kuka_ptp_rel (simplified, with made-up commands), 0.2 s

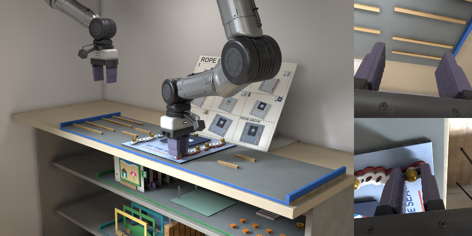R joints -3 29 -77 104 4 -75 -14, 101 -90 36, 0 0 -100, -100 -2 0, 22. L joints -4 77 -63 135 26 -61 72, 151 339 197, 0 0 -100, -2 100 0, 67. Torso joints 685. Base. Camera -747 -977 415, 67 71 -22, 72 -69 0

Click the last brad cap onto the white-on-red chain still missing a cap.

R: PTP_REL {A1 -0.35, A2 0.93, A3 0.57, A4 2.84, A5 0.10, A6 -1.92, A7 0.73}
R: GRIP(61.8)
L: PTP_REL {A1 0.00, A2 -0.06, A3 -0.01, A4 -0.02, A5 -0.01, A6 -0.03, A7 0.00}
